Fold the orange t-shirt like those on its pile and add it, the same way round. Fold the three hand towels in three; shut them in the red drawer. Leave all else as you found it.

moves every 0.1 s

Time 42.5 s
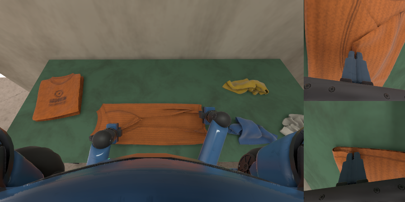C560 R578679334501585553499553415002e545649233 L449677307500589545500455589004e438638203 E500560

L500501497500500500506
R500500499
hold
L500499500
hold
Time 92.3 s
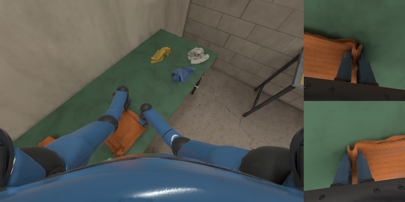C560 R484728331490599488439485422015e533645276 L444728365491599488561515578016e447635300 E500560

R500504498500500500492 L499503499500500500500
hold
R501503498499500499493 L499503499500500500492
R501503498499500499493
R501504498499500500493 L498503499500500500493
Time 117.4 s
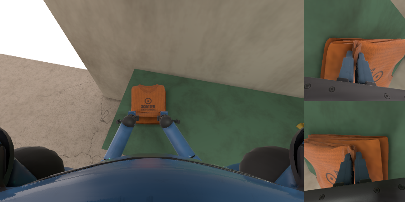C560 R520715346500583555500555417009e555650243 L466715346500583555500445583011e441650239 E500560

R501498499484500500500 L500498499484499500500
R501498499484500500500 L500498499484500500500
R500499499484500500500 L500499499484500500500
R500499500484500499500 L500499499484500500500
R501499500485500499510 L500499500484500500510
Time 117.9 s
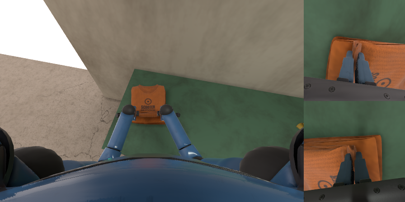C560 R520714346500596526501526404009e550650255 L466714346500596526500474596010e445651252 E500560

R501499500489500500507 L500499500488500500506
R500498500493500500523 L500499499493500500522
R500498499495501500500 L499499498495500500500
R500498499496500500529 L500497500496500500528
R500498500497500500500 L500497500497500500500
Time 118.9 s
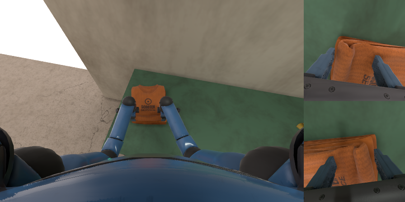C560 R520713345500600508501508400080e547649265 L466713346500600508500492600080e448650263 E500560

R500499499
hold
hold
hold
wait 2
R499500502498500500492 L499500501499500500492
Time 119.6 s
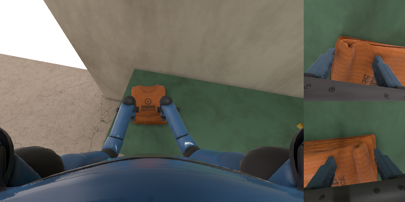C560 R520713346500600507501507400080e546649266 L466713346500600507500493600080e448649264 E500560

R499500503497500500484 L499500501497500500484
R499500504497500500500 L499500502497500500500
R499501503497500500484 L499500503497500500476
R499501502497500500500 L499500502497500500500
R499501501497500500500 L499501500497500500500
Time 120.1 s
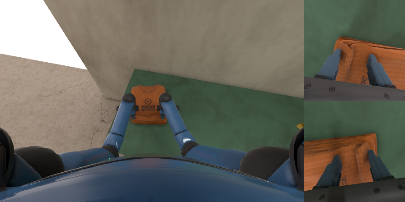C560 R519713347500600501500501400056e545648271 L465713347500600501500499600056e449649268 E500560

R499502500 L499502500
R499503500 L499503500
R499505500 L499505500
R499507500 L499508500
R499509500 L499509500
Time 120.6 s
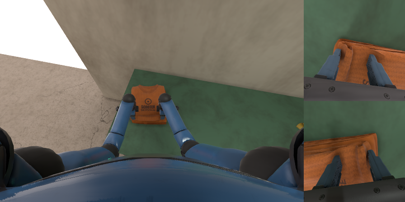C560 R519716347500600500500500400056e544647272 L465716347500600500500500600056e449648269 E500560

R499509500 L500509500
L500506500
R500502500
hold
hold
hold
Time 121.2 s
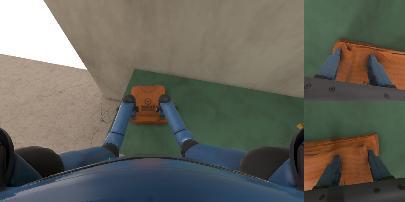C560 R518718348500600500500500400056e544647273 L465718347500600500500500600056e449648270 E500560

R500501498500500500505 L500502498500500500505
R500501496500500500510 L500501496500500500510
R500501495 L500501495
R500501495499500500515 L500501495499500500515
R500501495 L500501496
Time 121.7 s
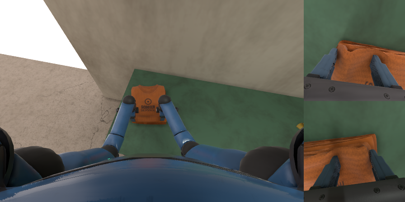C560 R518718346500600500500500400069e545648271 L465718345500600500500500600071e448649268 E500560

R500500497500500500507 L500500498500500500505
L500501498
hold
R500501500
hold
hold
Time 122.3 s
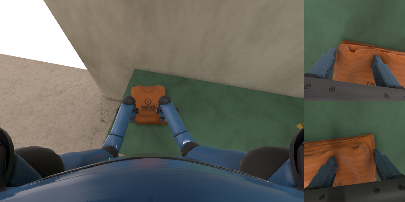C560 R518718345500600500500500400076e545648270 L465718345500600500500500600076e448649267 E500560

hold
hold
R500495500 L500495500
R500490500 L500490500
R500487500 L500487500
R500485500 L500485500
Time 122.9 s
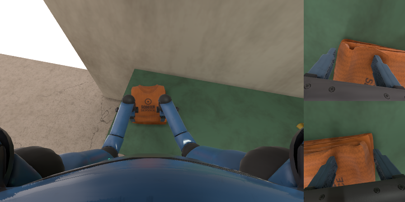C560 R518714345500600500500500400076e545648269 L465714344500600500500500600076e448649266 E500560

R500483498502500500500 L500483498502500500500
R500482496504500500500 L500482496504500500500
R500480492504500500500 L500480492504500500500
R501478489504500500500 L500478489504500500500
R501477486504500500500 L500477487505500500500
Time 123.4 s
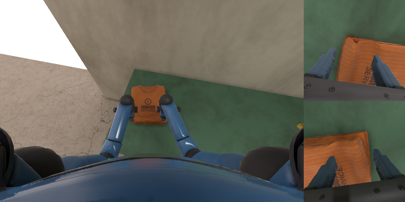C560 R519703341500600507500507400076e547649263 L465703341500600507500493600076e447650260 E500560

R500476484505500500500 L500476484505500500500
R500474482505500500500 L500474481504500500500
R500474481504500500500 L500474481504500500500
R500484488 L501484488
R500495496 L501495496
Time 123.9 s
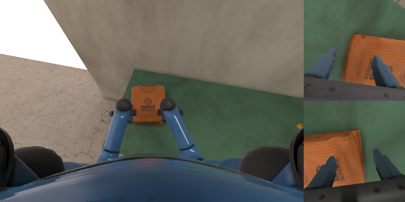C560 R519691333500599514500514401076e550651254 L465691333500599514500486599076e444651250 E500560

L500500501
hold
hold
hold
B499498499
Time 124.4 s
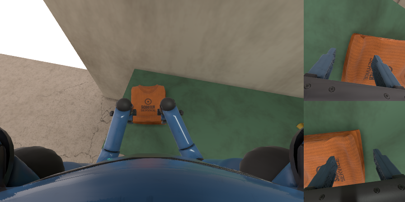C560 R519692333500599514500514401076e550650253 L465692333500599514500486599076e445651249 E500560

B497493496
B493485491
B489478486
B486471482
B484466478
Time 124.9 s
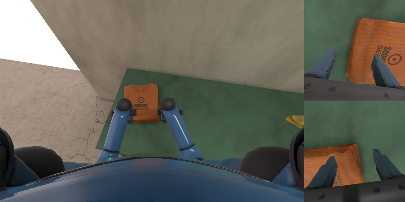C560 R519692333500599514500514401076e549650255 L465692332500599514500486599076e443651249 E500560

B482461475
B480459474
B479457473
B479457473
B480459474
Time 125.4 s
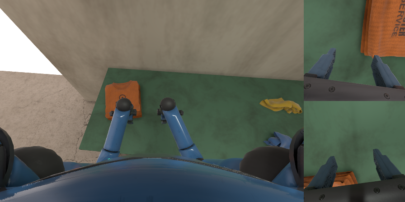C560 R519692333500599514500514401076e548650255 L465692333500599514500486599076e442651250 E500560

B481461475
B483465477
B486470481
B489477485
B492484490
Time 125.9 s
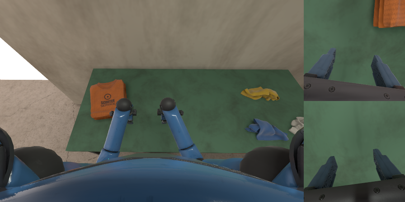C560 R518692333499599514500514401076e548651255 L464691333500599514500486599076e442651250 E500560

B496492494
B499496498
B500496500
B500493501
B500488500
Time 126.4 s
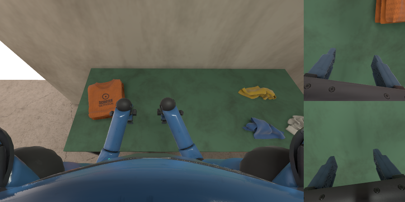C560 R519692333500599514501514401076e551650253 L465692333500599514500486599076e445651249 E500560

B500483500
B500479501
B499476501
B499473500
B500469500
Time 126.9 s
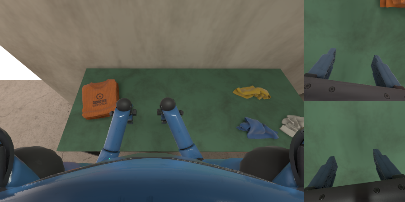C560 R519692333500599514500514401076e549651254 L465692333500599514500486599076e443651249 E500560

B500466501
B500462501
B499459501
B499455501
B499453501
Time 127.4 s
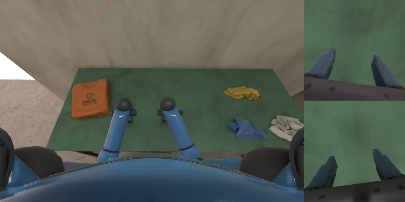C560 R519692333500599514500514401076e548650254 L465692333500599514500486599076e442651249 E500560

B500450501
B500448501
B500446501
B499445501
B499443501
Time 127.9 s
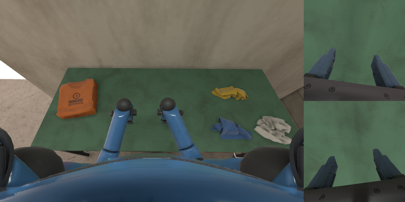C560 R519692333500599514500514401076e547650253 L465692333500599514500486599076e442651249 E500560

B499441501
B499440501
B499439501
B500439501
B500438502
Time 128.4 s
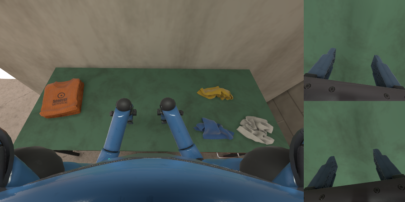C560 R519692333500599514500514401076e550651254 L465692333500599514500486599076e445651249 E500560

B499439502
B499439501
B500440501
B500440501
B499442501
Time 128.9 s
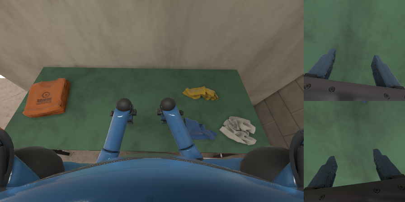C560 R519692333500599514500514401076e547650254 L465692333500599514500486599076e441651249 E500560

B499443501
B499444501
B499446501
B500449501
B500451501
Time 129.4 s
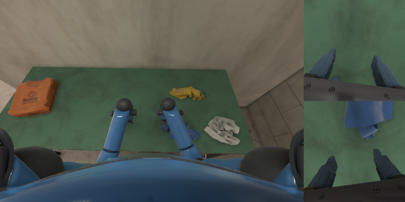C560 R518692333500599514500514401076e547651254 L464692333500599514500486599076e441651249 E500560

B499453501
B499456501
B500460501
B500463501
B499466501
